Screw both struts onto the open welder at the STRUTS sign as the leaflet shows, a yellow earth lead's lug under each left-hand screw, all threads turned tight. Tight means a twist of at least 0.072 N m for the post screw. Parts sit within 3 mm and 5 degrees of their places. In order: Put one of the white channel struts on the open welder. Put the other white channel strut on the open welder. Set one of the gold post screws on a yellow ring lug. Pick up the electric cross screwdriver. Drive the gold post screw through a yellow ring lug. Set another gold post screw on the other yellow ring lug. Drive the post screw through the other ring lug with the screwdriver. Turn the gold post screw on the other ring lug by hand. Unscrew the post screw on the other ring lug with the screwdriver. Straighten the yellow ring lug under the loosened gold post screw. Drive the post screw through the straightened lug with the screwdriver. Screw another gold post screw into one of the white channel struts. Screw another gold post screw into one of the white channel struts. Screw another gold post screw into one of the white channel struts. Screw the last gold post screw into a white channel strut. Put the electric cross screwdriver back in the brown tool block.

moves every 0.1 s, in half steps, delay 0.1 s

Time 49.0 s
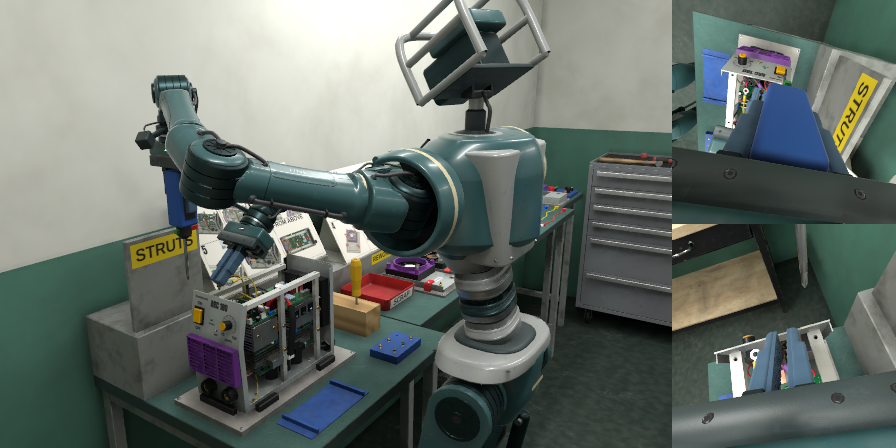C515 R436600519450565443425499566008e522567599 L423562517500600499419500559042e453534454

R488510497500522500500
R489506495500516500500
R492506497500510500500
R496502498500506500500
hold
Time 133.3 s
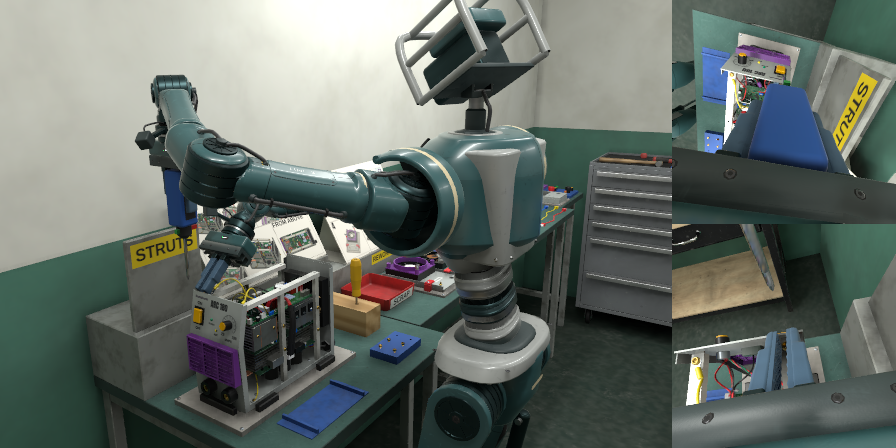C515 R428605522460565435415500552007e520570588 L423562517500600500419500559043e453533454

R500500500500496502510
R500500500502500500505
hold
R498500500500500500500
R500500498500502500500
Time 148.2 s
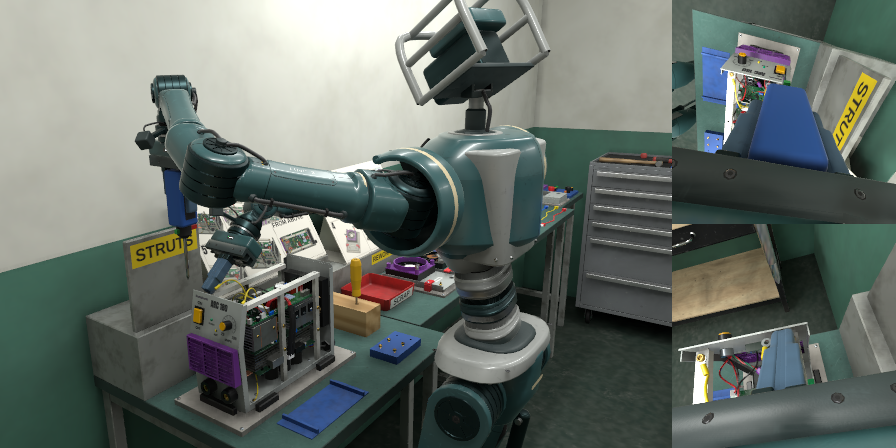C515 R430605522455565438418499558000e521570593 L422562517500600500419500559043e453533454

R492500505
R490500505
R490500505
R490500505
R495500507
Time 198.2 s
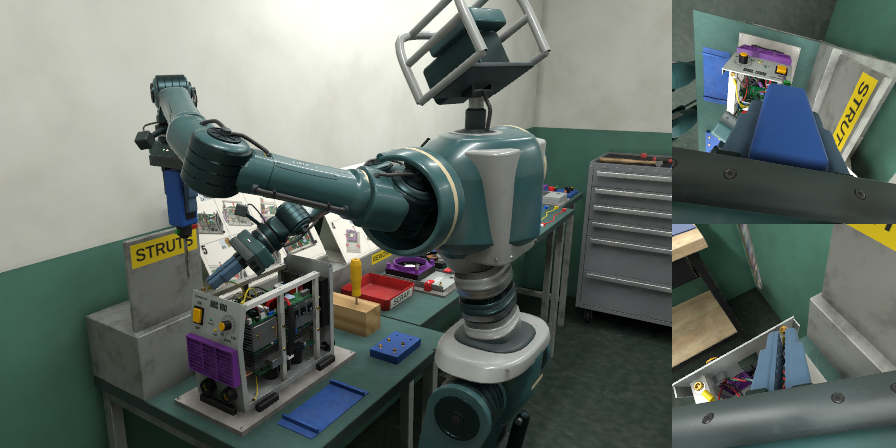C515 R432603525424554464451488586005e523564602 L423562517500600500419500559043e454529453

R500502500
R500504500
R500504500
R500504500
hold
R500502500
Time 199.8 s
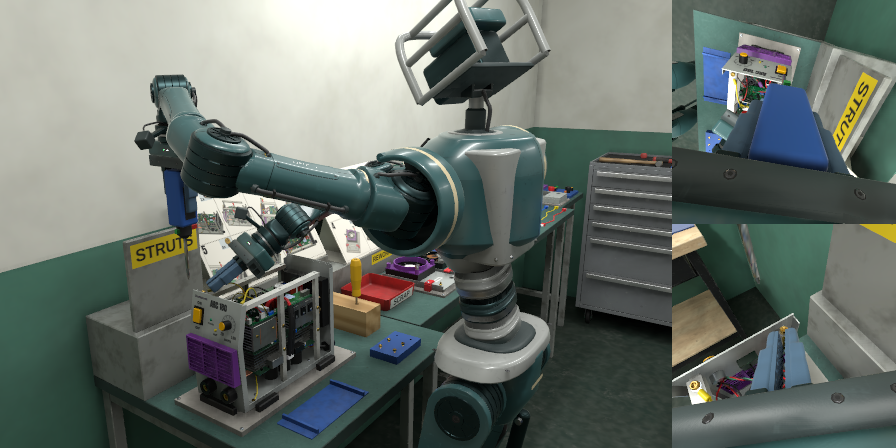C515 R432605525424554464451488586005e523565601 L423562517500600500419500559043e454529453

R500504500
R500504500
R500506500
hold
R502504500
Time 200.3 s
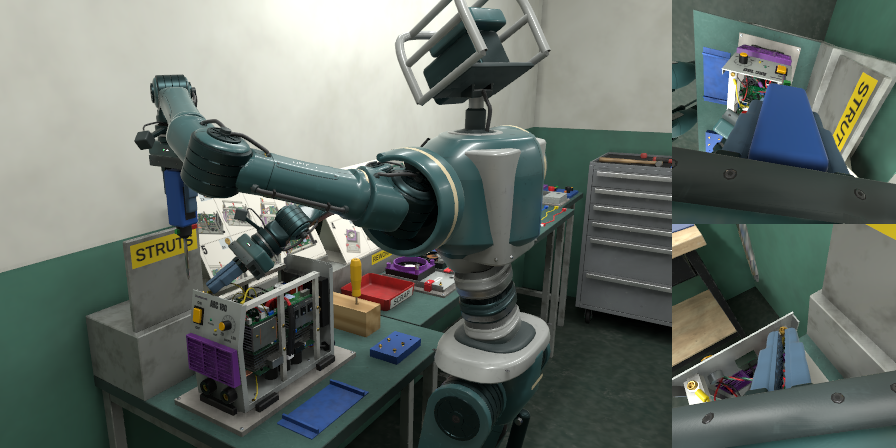C515 R432606525424554464451488586005e523566601 L423562517500600500419500559043e454529453

hold
hold
hold
L505500508
R500502500 L512504515
L518508524
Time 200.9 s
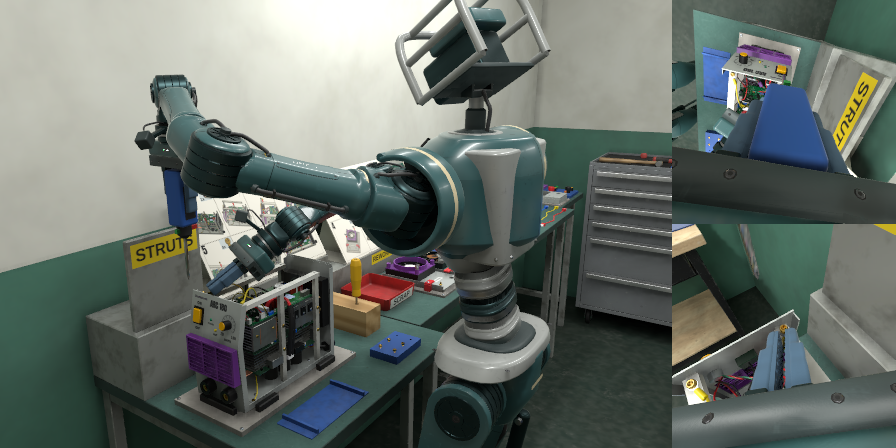C515 R432606525424554464451488586005e523566601 L423562518500600500419500559043e454529453

L521512530
L517516526
L512518517
L507520507
L502518504
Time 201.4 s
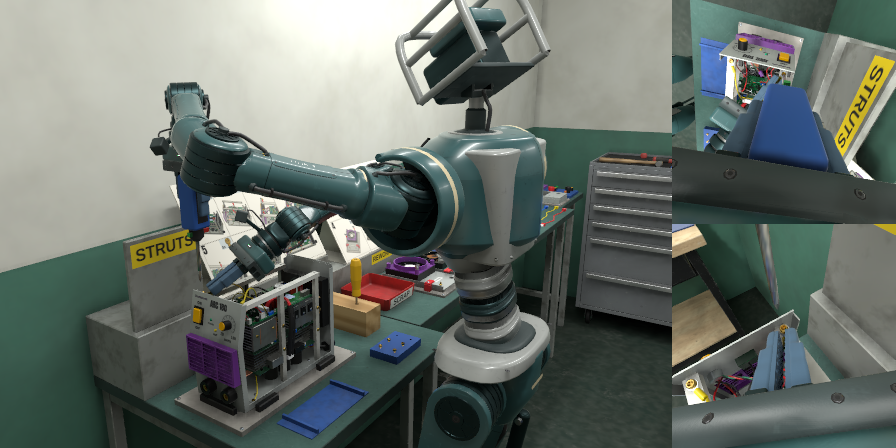C515 R432606525424554464451488586005e523567601 L427566524500600500419500559043e453530456

L500510500
hold
hold
hold
L500504502
L502512504
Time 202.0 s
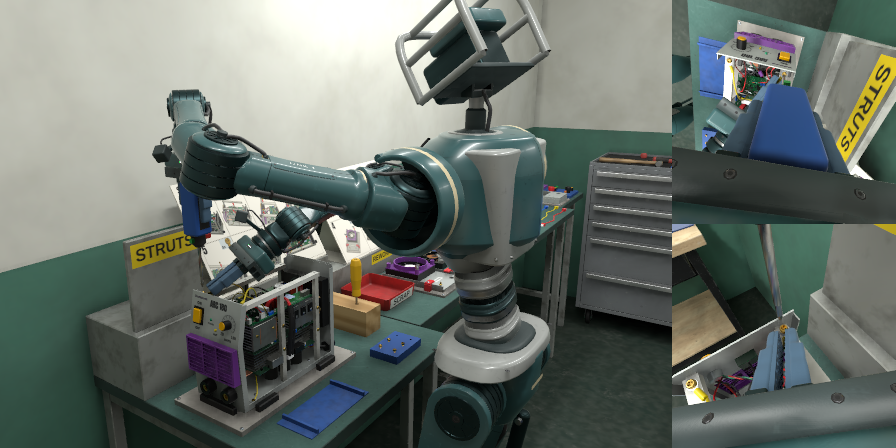C515 R432606525424554464451488586004e523567601 L427569524500600500419500559043e453531456

L502514504
L500512502
L500512500
L500510500
L500510500
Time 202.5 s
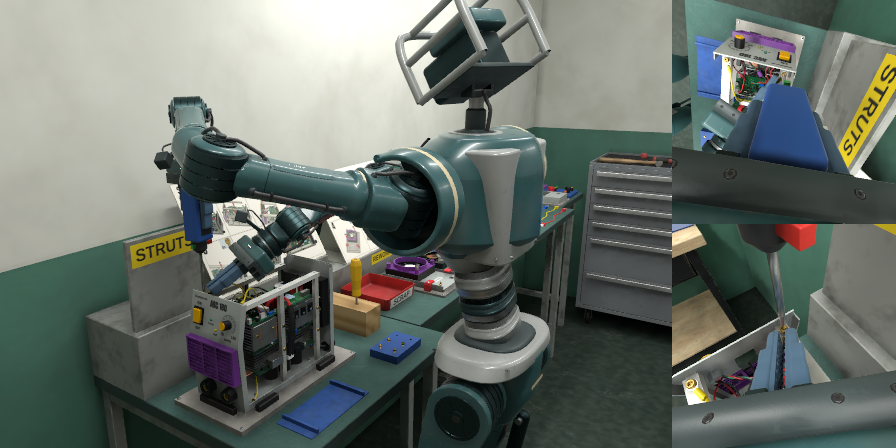C515 R432606525424554464451488586004e523567601 L428572525500600500419500559043e452532456

L500516500500500500500
L500518500
hold
L498520500
hold
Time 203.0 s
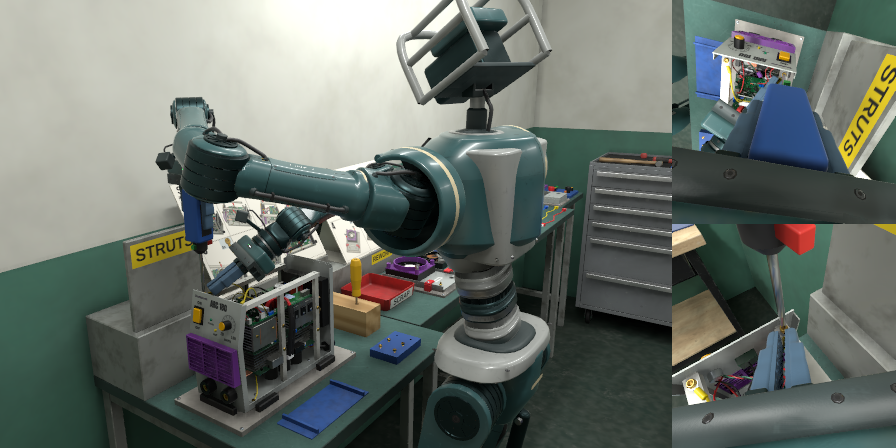C515 R432606525424554464451488586004e523567601 L428572525499600500419500559043e452532455

hold
hold
hold
L498520500
hold
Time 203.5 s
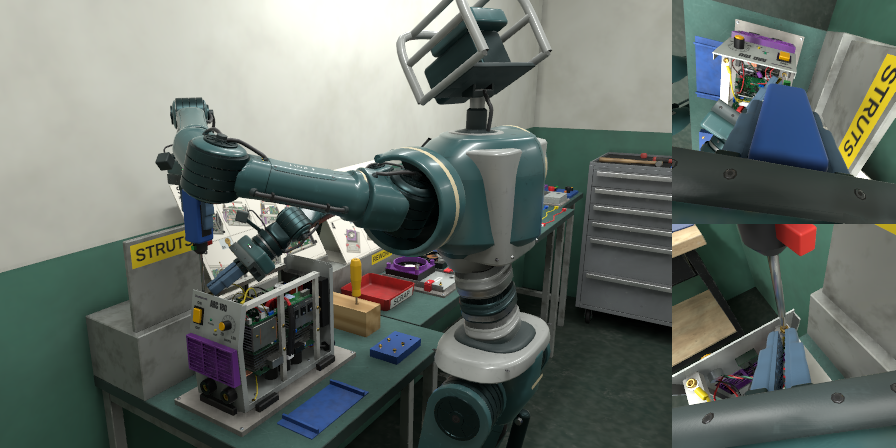C515 R432606525424554464451488586005e523567601 L428573525499600500419500559043e452532456

hold
L498520500
hold
L498520500
hold
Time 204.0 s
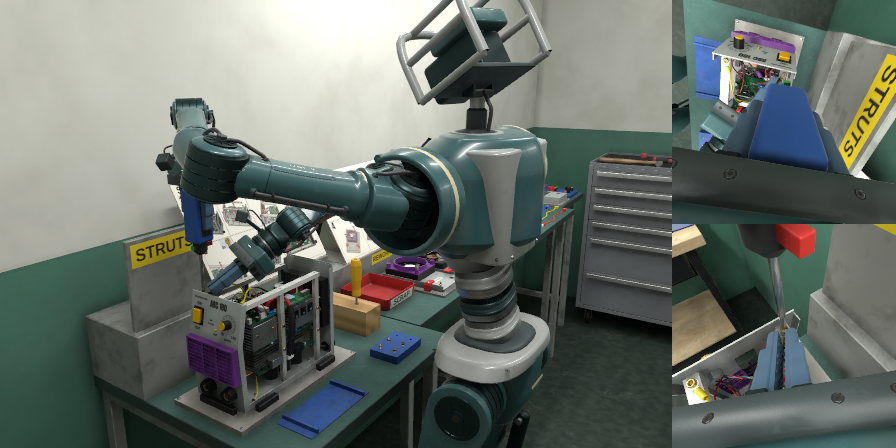C515 R432606525424554464451488586005e523567601 L428573525499600500419500559043e452532456

L498522500
hold
hold
hold
hold
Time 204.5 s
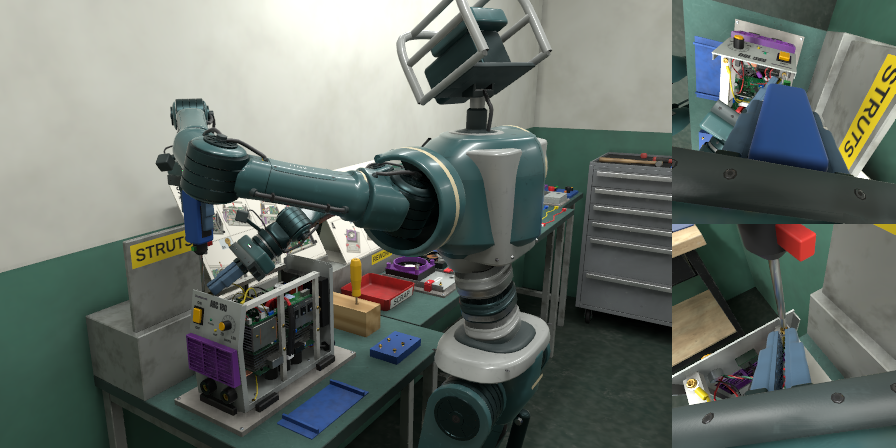C515 R432606525424554464451488586005e523567601 L428573525499600500419500559043e452532456

hold
hold
L498520500
hold
hold
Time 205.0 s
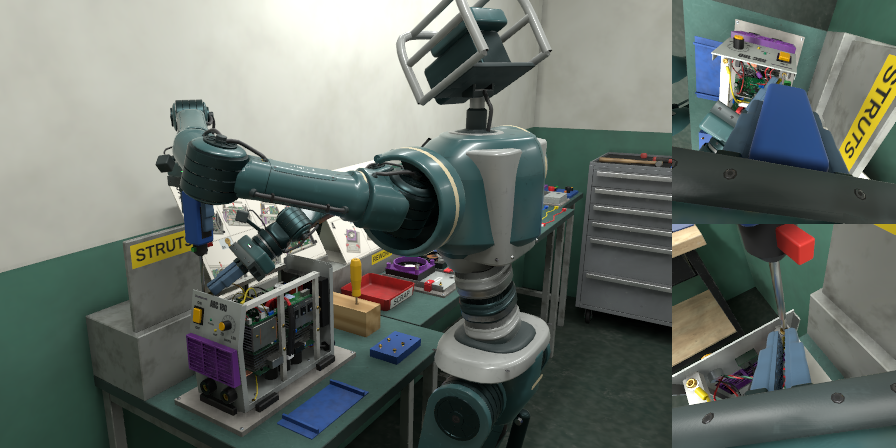C515 R432606525424554464451488586005e523567601 L428574525500600500419500559042e452533456

hold
hold
hold
hold
hold
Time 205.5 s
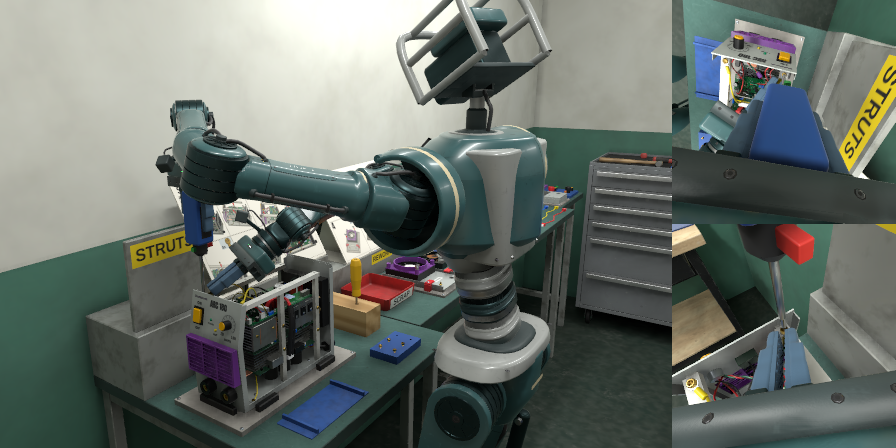C515 R432607525424554464451488586004e523567601 L428574525500600500419500559043e452533455

hold
hold
hold
hold
L500516500498508500490
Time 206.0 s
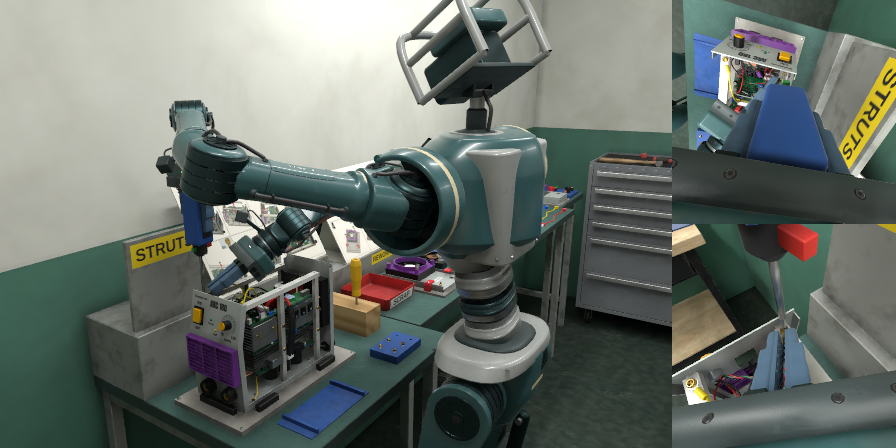C515 R432607525424554464451488586004e523567601 L428574525500600500417500556044e452533455

L500516500500508500490
R498500500500500500511 L500516500500506500490
L498512500500500500500e502494500
R498498502 L498508500500494500500e502494500
R502490504 L498502500500494500500
R507478505 L498490500
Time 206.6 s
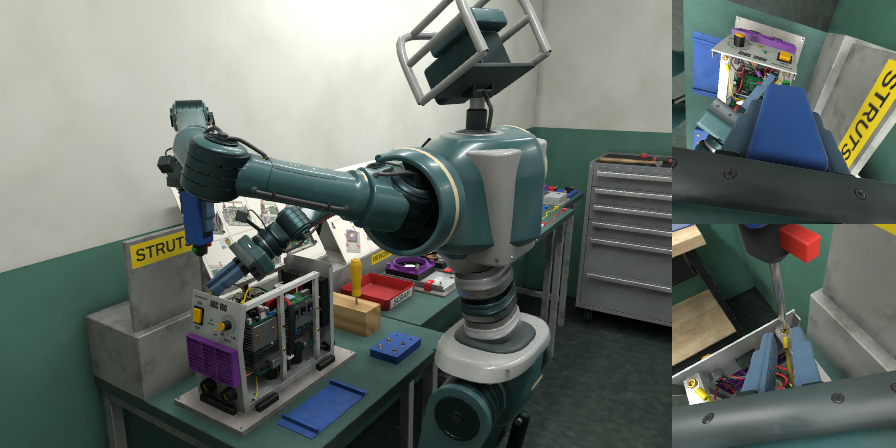C515 R432606525424554464451488586015e523567601 L428574525500600500416500555044e453532455

R511466505 L500476500
R517456506 L502462500
R531448511500498498500e509460529 L512458495498500500500
R548446515500496498508e516456541 L523458488498502500500
R570450519500494496500 L542464478498506500500
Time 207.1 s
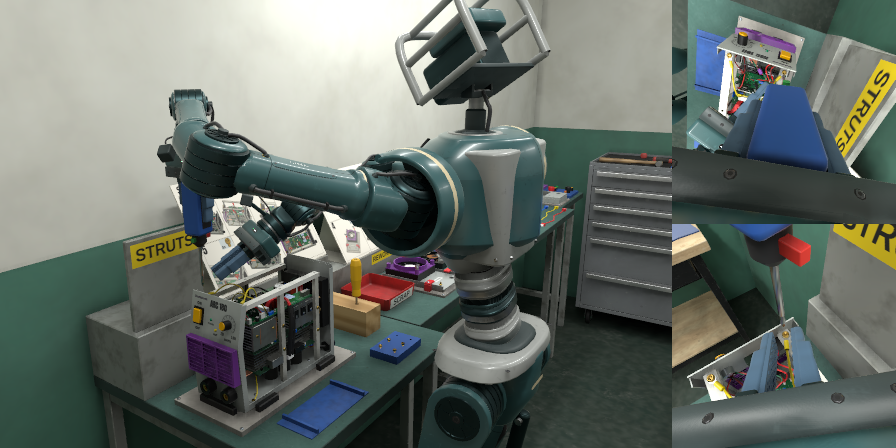C515 R436597527424554464451488586015e524561606 L428568524500600500415500553044e453530456

R589462523499492494500 L557474468500508500500
R601480526499488492500 L561486466500506498500
R607496528497486492500e555488567 L555494470502506498500
R608512532497486492500e561492566 L542502478
R606522534497488492500e567502564 L527502485500502500500
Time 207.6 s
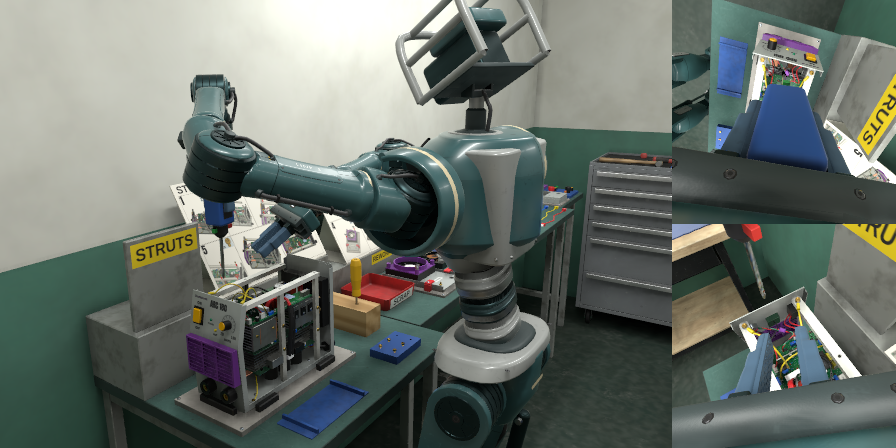C515 R459589533430558458443492582023e535554622 L441562517500600500419500558044e456530447

R604532534499488492500e570508561 L513500493
R602538536499488492500e574508555
R598548539499488492500
R594548541499488494500
R591554543499490494500
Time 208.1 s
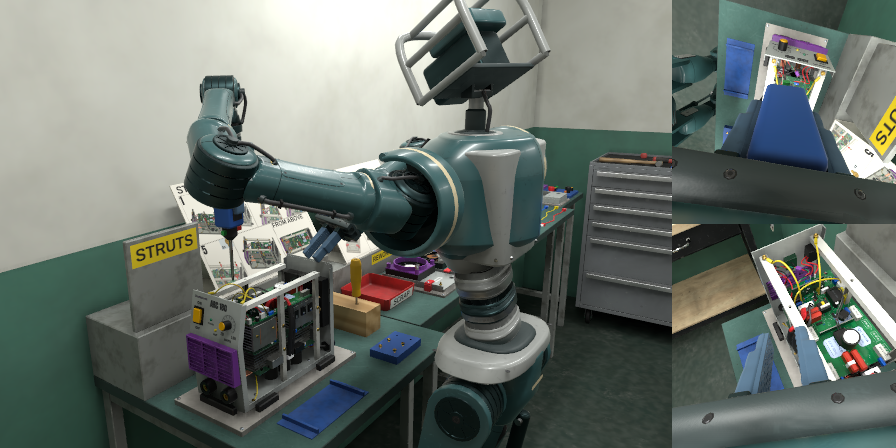C515 R485597543439561450435496576023e554556638 L445563515500600500419500559044e457531445

R587558546499492494500e596514539 L500500500
R583562548500492496500e597508529
R577564549500492498500
R573568551502494498500
R569572551502496498500
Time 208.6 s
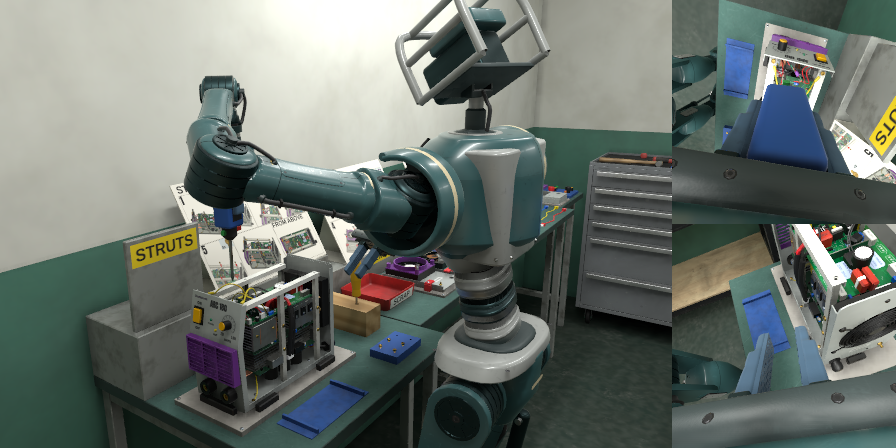C515 R507611556445563445429499570023e579560647 L445563515500600500419500559044e457531445

R561576552502496498500
R555582553502496498500
R549586551502494498500
R541588548e516498498
R530588541502496498500e498510498
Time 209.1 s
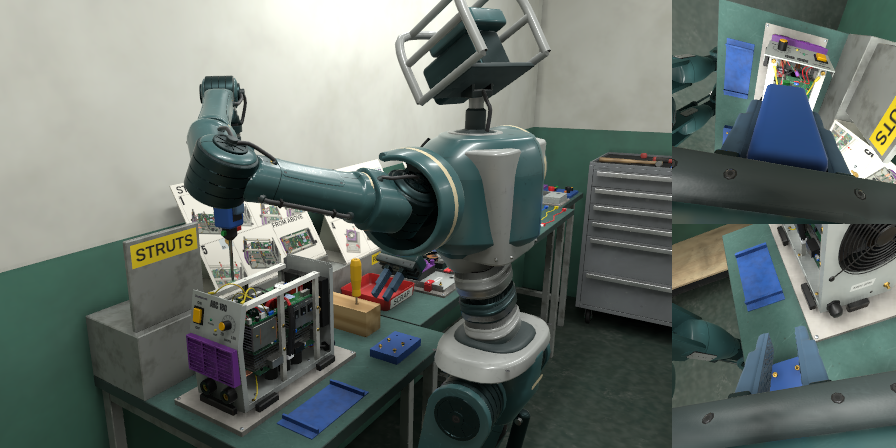C515 R523632569448564443426499567023e598561648 L445563515500600500419500559044e457531445

R521584530
R510572515500498498500
R505558506
R502542502
R500530502
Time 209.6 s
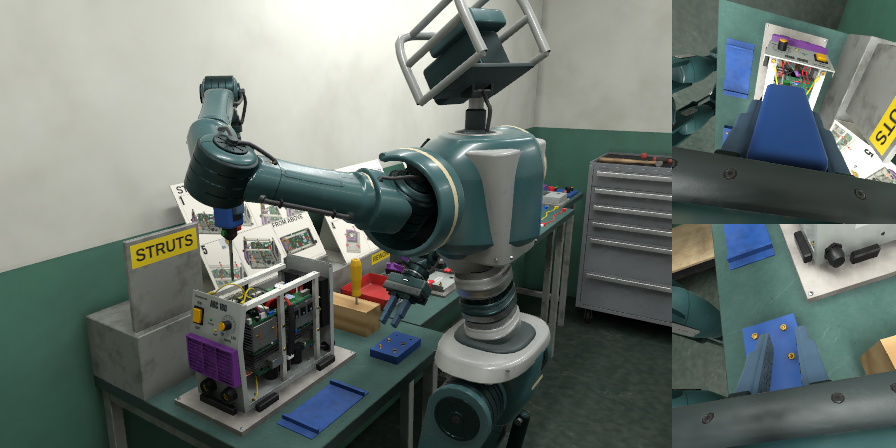C515 R527651576450564442425500566023e595566647 L445563515500600500419500559044e457531445

hold
R500504500
hold
hold
R500506500
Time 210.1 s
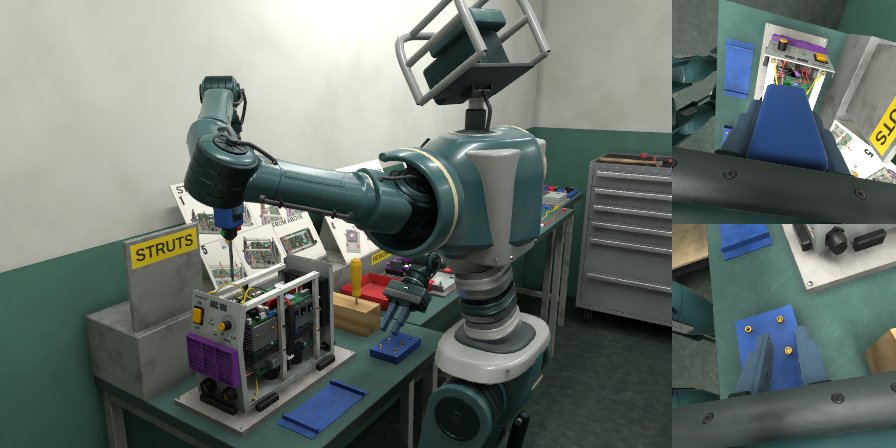C515 R527655576450564442425500566023e594569647 L445563515500600500419500559044e457531445

R500512500
R500514500
R500514500
R500512498
R500510498
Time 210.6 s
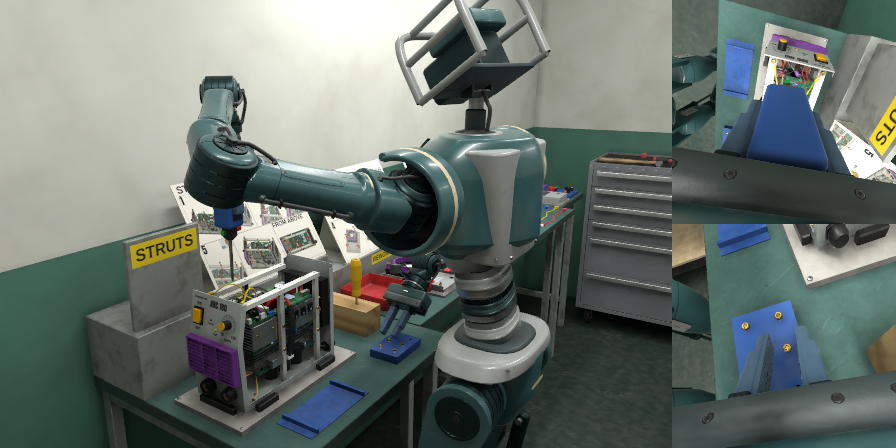C515 R527658576450564442425500566023e594571646 L445563515500600500419500559044e457531445

R500508500
hold
hold
hold
R500500500500500500476
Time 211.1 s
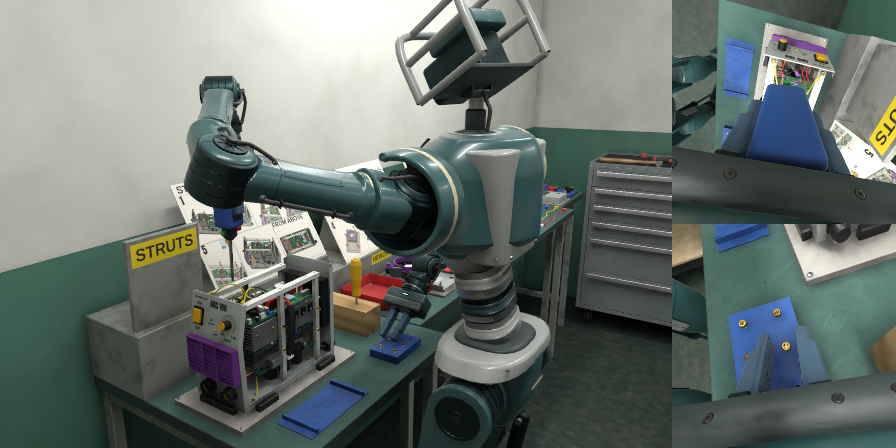C515 R527660576450564442425500566023e593572646 L445563515500600500419500559044e457531445

hold
hold
hold
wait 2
R500494500
R502486500
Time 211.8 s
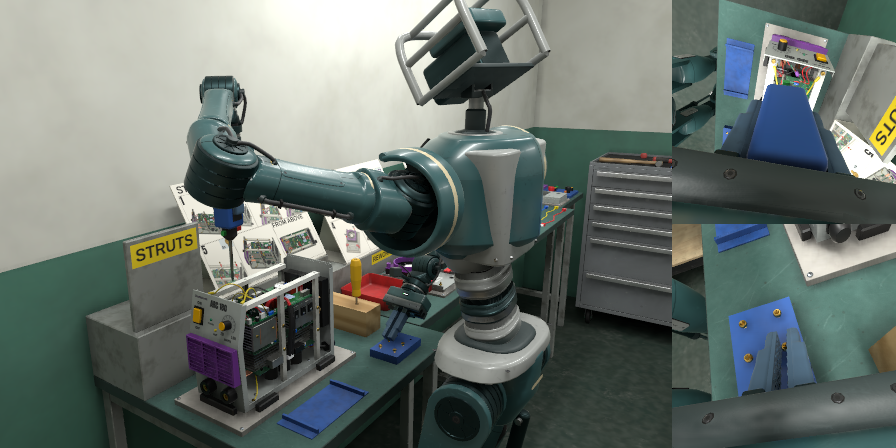C515 R527660576450564442425500566008e593572646 L445563515500600500419500559044e457531445

R502476500
R500466500
R496450496
R491434489
R484420477
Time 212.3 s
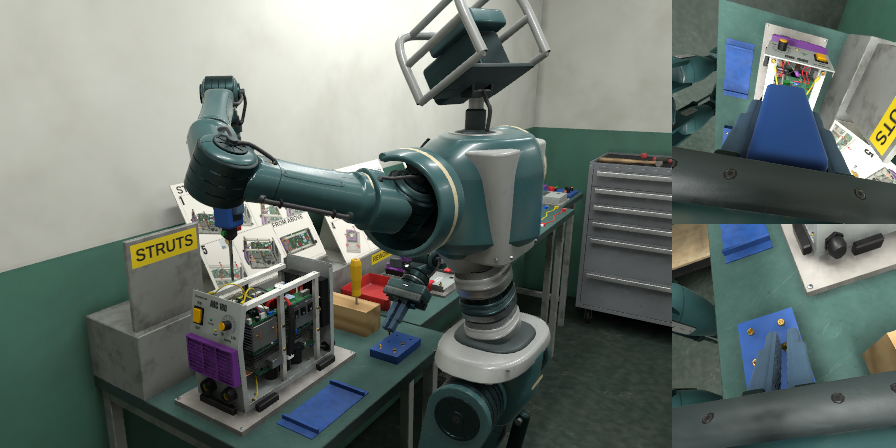C515 R527652576450564442425500566008e596567647 L445563515500600500419500559044e457531445

R473410469500502500500e512482503
R462408460
R451410455
R445416449498502500500
R439422448
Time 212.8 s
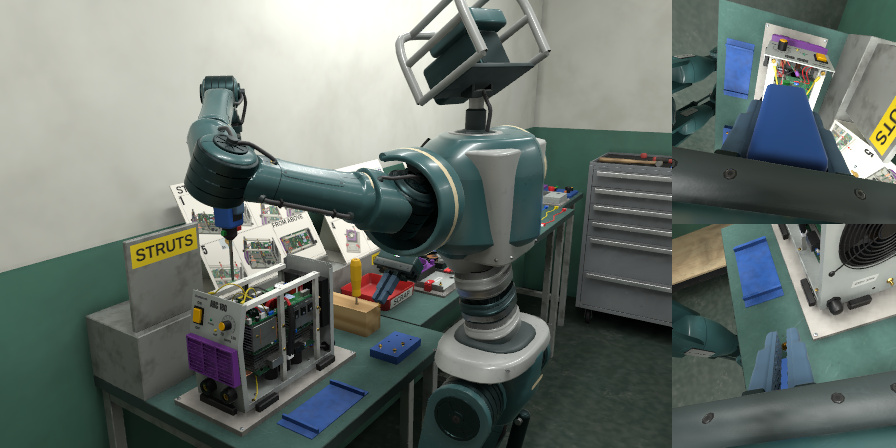C515 R519630567449565443425500567008e595563648 L445563515500600500419500559044e457531445

R435426450e415496492
R429430453e404482489
R423434453e400474484
R419438456e403472477
R415440458e407466471
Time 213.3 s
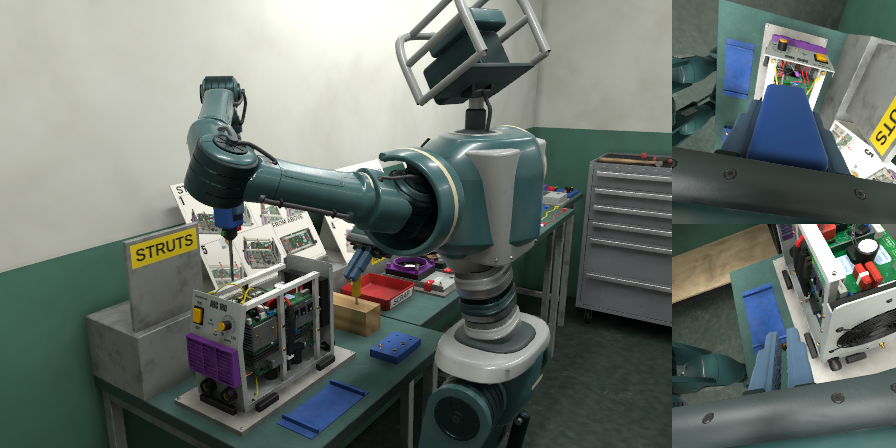C515 R502611554449565443426501567008e573561645 L445563515500600500419500559044e457531445

R412444462e412464464
R408448467e418462460
R403454473500498502500e428462459 Le500500500
R399462478
R396468484
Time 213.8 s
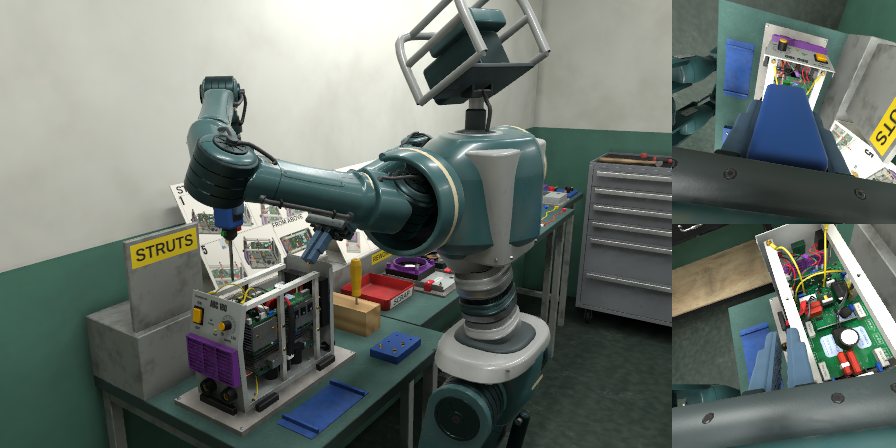C515 R478597544450565443426500567008e551551636 L445563515500600500419500559044e457531445

R401482492
R409500499
R430520505500498502500
R452538507
R475544507
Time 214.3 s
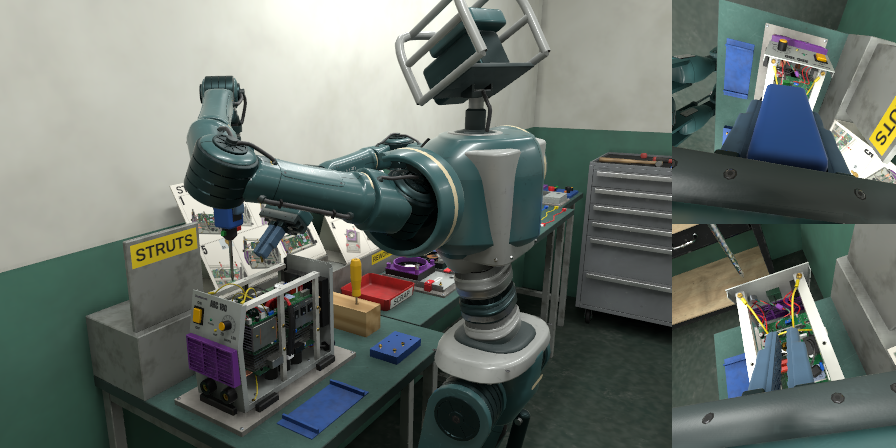C515 R454594541450565443425500566008e537552625 L445563515500600500419500559044e457531445

R490538503
R498524500
R500512502
hold
hold
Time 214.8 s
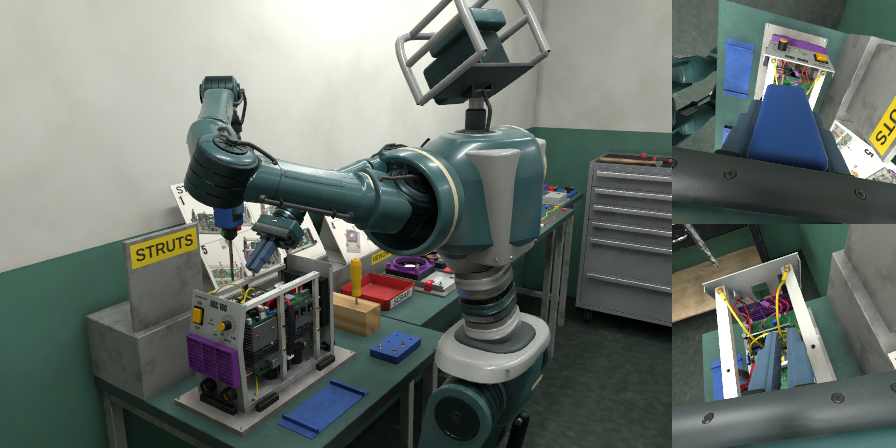C515 R451602542450565443424499565008e535558623 L445563515500600500419500559044e457531445

hold
R494502505
R487502511
R479504516
R476504518
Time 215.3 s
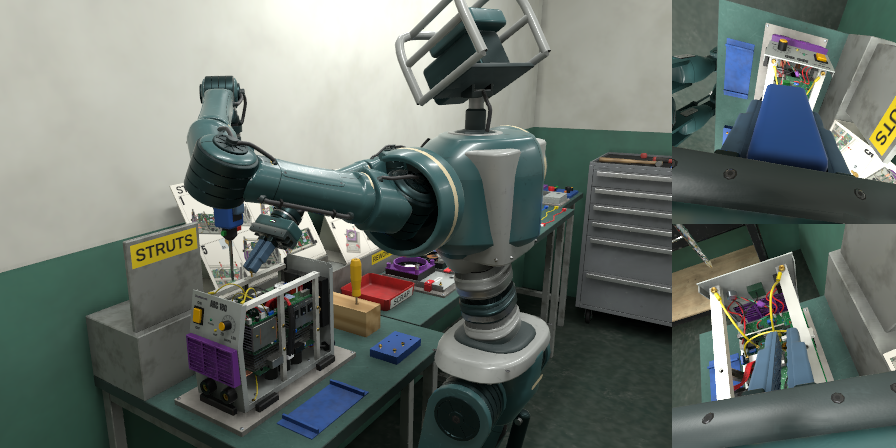C515 R449602544450565443424499565008e535559623 L445563515500600500419500559044e457531445

R481506514500502500500
R489506509
R496506502502500500500
R500506500
R500506500
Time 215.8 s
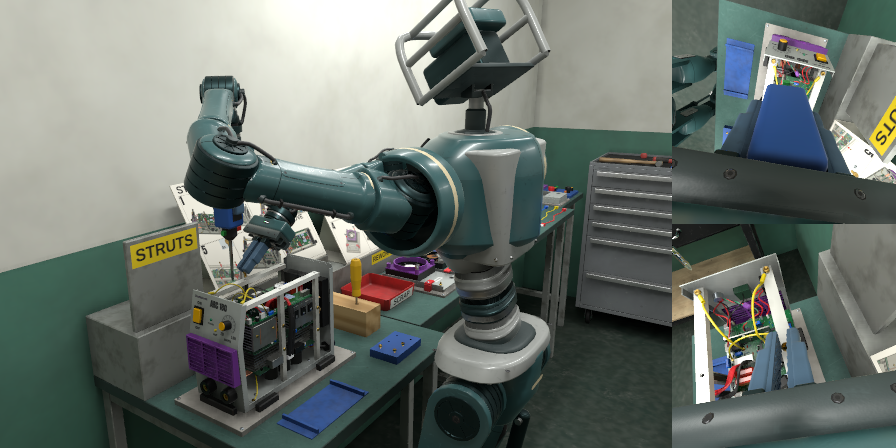C515 R445604546450565443425499566008e535561621 L445563515500600500419500559044e457531445

R500506500
R500506500
R500506500
R500504500
hold
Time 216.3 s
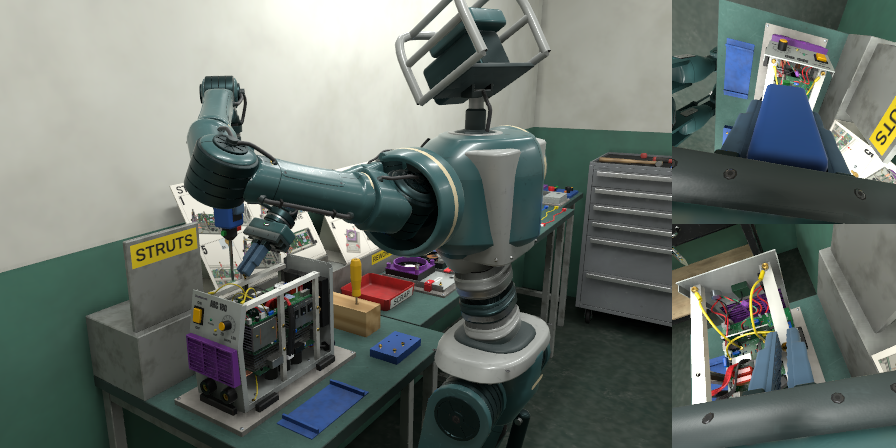C515 R445605546450565443425499566008e534562621 L445563515500600500419500559044e457531445

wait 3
R502502502
R500504502
hold
R500504500500500500511
hold
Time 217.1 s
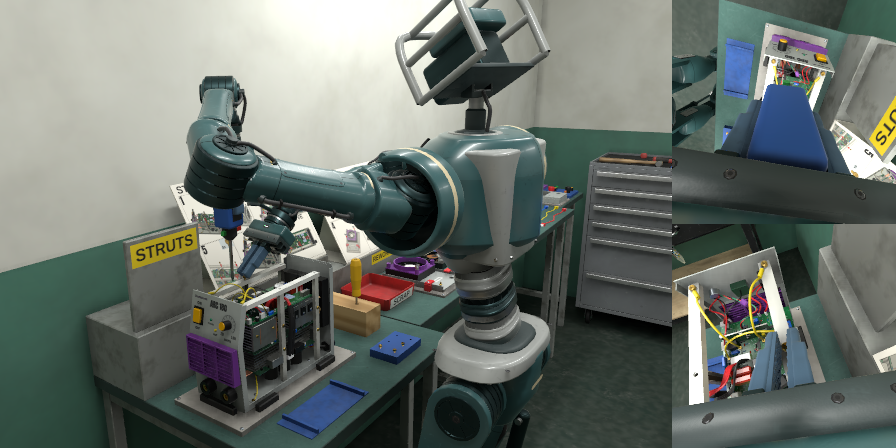C515 R445606546450565443425499566008e534562621 L445563515500600500419500559044e457531445

hold
hold
R502496500 L500496502
R504486504 L501494510
R507476507 L502490524
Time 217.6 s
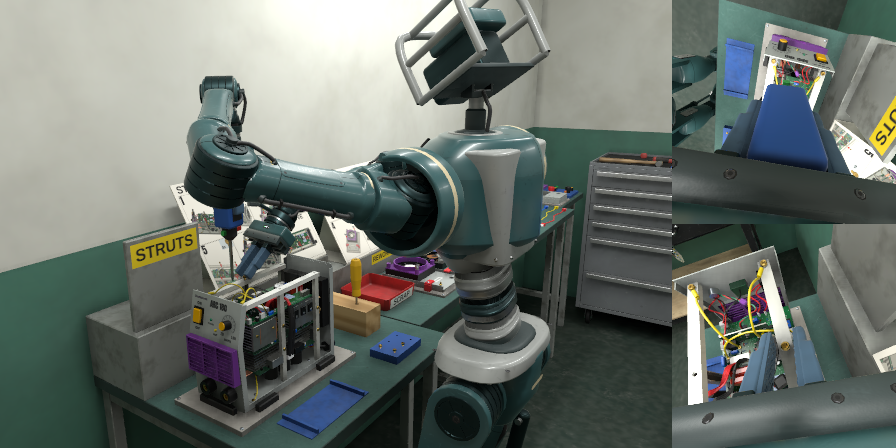C515 R445606546450565443425499566019e534562621 L445563515500600500419500559044e457531445

R511460511 L502488542
R520450516500500500505 L502484560500502500500e489470551
R539444524 L502486580e487466570
R563448530498500500500 L501488594e486468584
R586462536 L501500596e486478586
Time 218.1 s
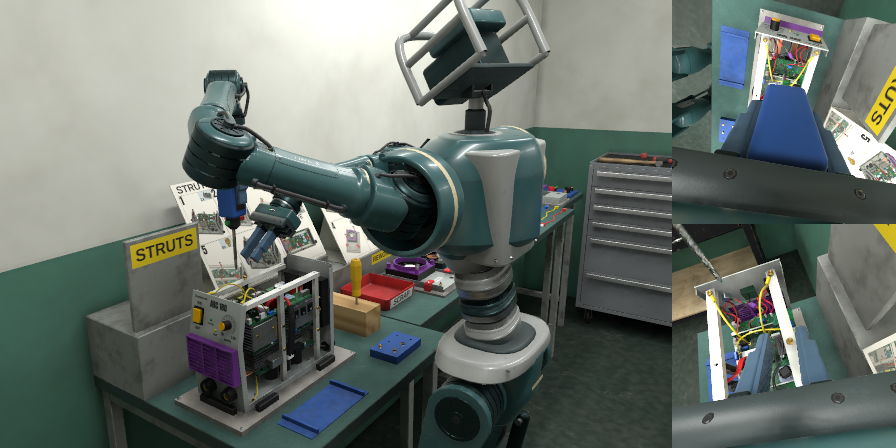C515 R450596550449565443425499566024e539556626 L445560528500600500420500559044e454525456

R600482536496500500500 L499512589e492484577
R608502534496500500500 L498530564
R610516531496500500500e595498551 L500538542
R609528527 L500536520
R607538524498500500500 L501526506
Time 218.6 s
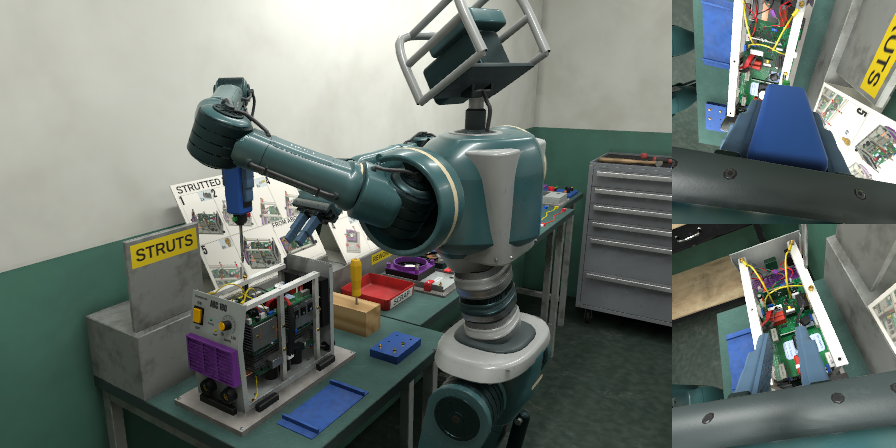C515 R475592559448563442425500567024e560552641 L445565548500600500420500560044e452523474

R605548522498500500500 L500514498
R602552520 L500504498
R598560518
R596564517
R592570513e588522497
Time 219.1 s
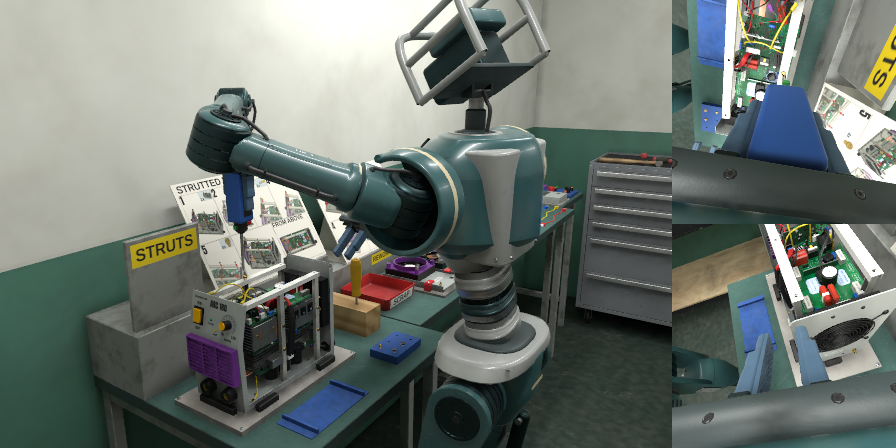C515 R502604566448562441426501567024e586558648 L445569548500600500420500559044e451524474

R588576511502498498500
R581580510504498498500
R577586510
R571592507504500498500
R561598506
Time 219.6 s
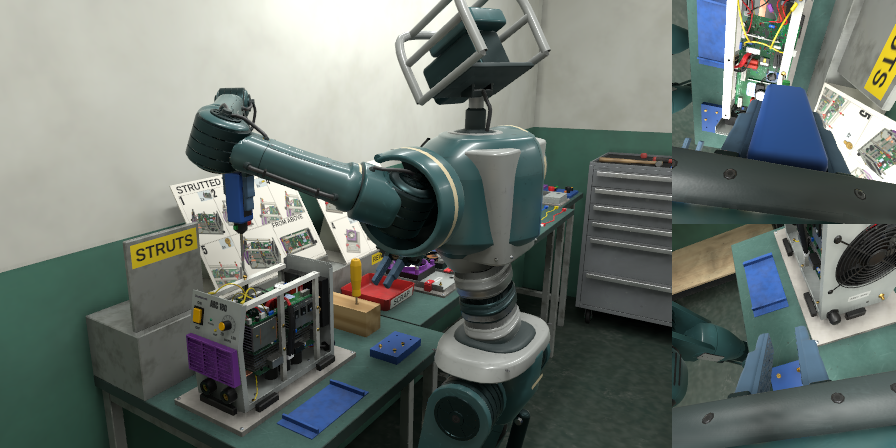C515 R524624569448562441425500566024e608564646 L445569548500600500420500559044e451524474

R547598503502498498500
R534594503502498498500e495530494
R520578502e487530495
R510562501e485530495
R502546500e485526495
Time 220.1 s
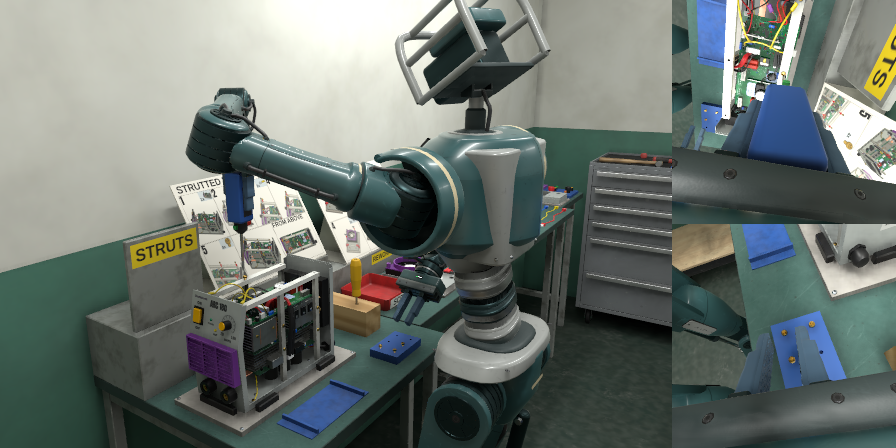C515 R535648570449564442425500566024e611572644 L444569548500600500420500559044e451524474

R500534500e490518497
R500518502e494508499
Re498502500
hold
hold
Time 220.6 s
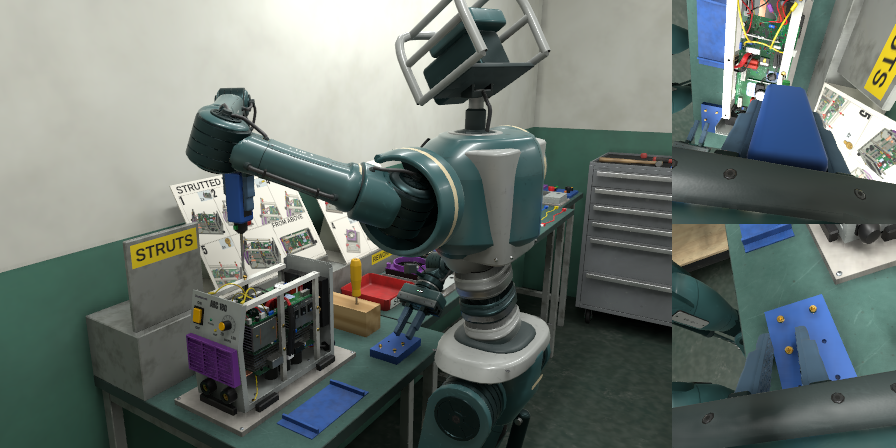C515 R535655570449564442425500566024e608576643 L445569548500600500420500560044e451524474

R498506500 L502504502
R498512500 L504510502
R500514500 L504512502500498500500
R502514500 L502510500
R500512500 L500508500
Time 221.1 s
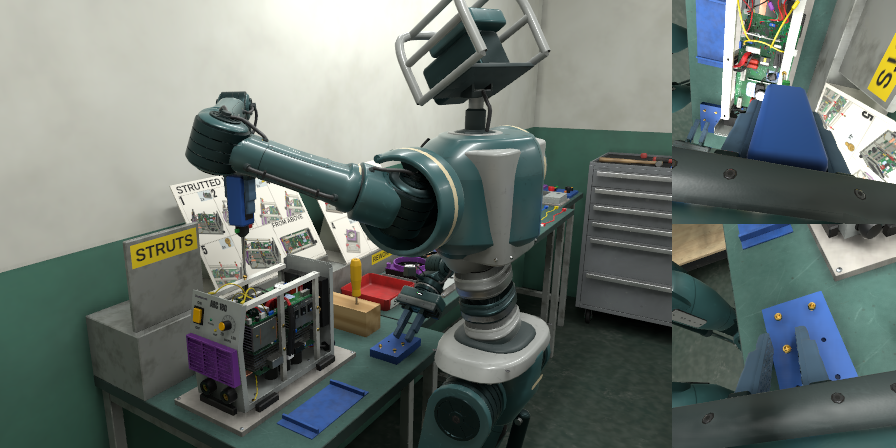C515 R535657570449564442425500566024e608577643 L445571549500600500419500559044e451525474

R500510500 L500508500
R500506500
R500504500
R500502500
L500500500
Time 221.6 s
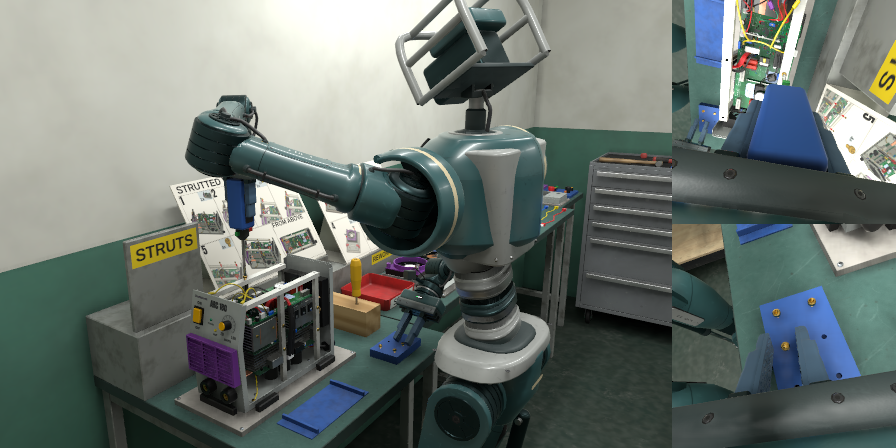C515 R535660570449564442425500566024e607578643 L445573549500600500419500559044e451526474

hold
R500500500500500500476
hold
hold
hold
hold
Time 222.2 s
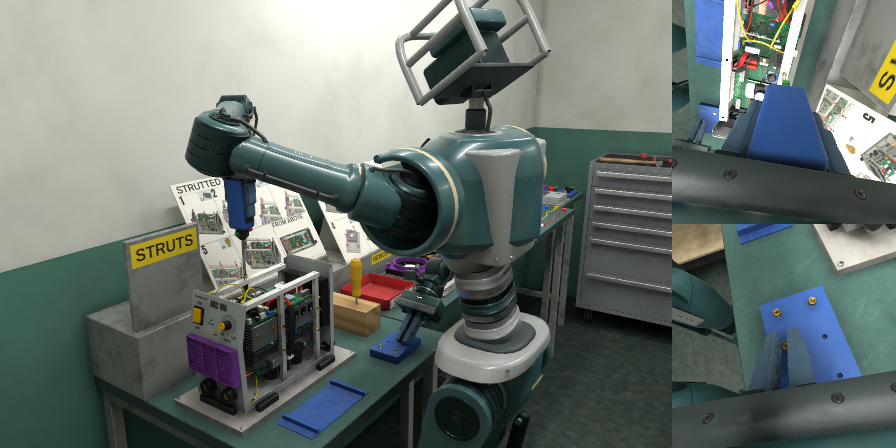C515 R535660570449564442425500566008e607578643 L445573549500600500419500559044e451526474

hold
R500498500
R500490500 L500506500
R500480500 L500512500
R500470500 L500516500
R496460498 L500520500
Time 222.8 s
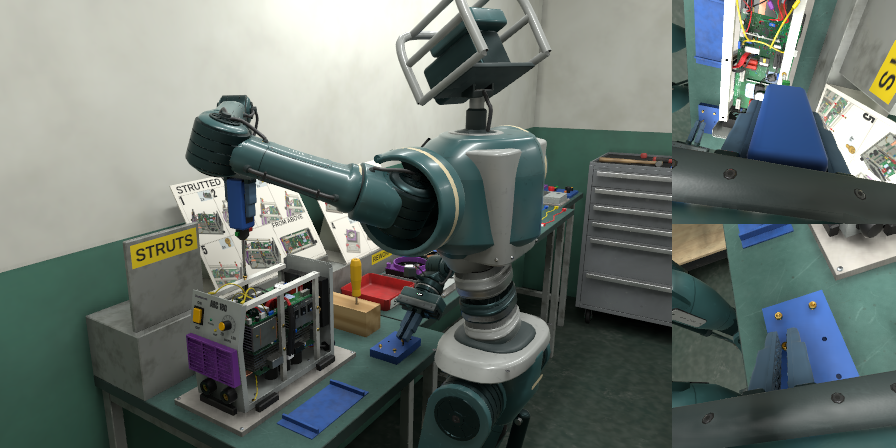C515 R535657570449564442425500566008e608577643 L445573549499600500419499559044e451526474

R487442493 L500522500
R477426486e510484503 L498524500
R464416477e494490505
R451410469e477498506 L498526498
R444410463e456504506 L498526500
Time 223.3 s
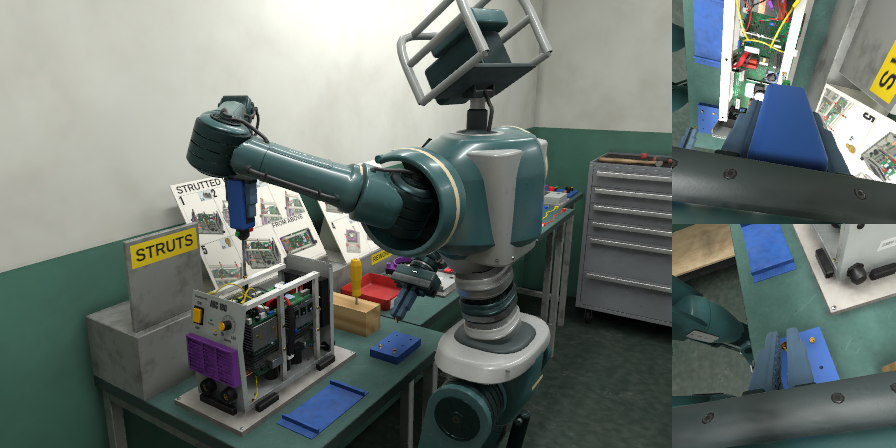C515 R530639566449564442425500566008e610573644 L445573549499600500419499559044e450526474

R438414462498502500500e438506508 L498524500500500498490
R434418458 L496524500500500498490
R431422457 L496524500500500498490
R429426455
R425428455
